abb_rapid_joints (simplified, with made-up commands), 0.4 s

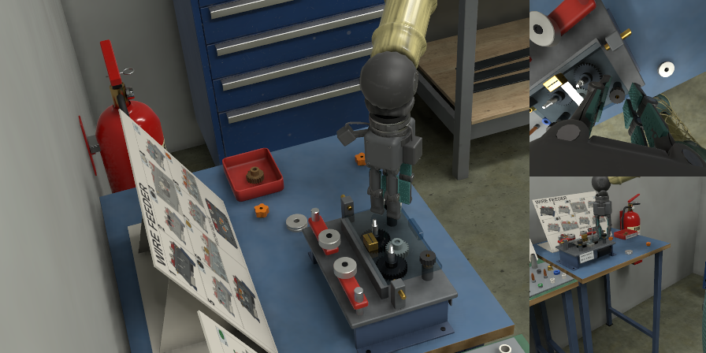R joints 145 32 36 99 -46 -72 102, 736 -213 129, 0 1 -100, -90 -43 0, 32. Torso joints 444. Camera 1400 611 1009, -37 -70 -61, -84 53 -11
MoveAbsJ [145.2,31.8,36.4,99.4,-46.2,-71.5,102.4], v10, fine, tool0;
g_MoveTo 31.7;
Set_torso [443.7];

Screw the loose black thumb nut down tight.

MoveAbsJ [139.7,37.2,46.1,99.6,-53.8,-77.2,55.6], v100, fine, tool0;
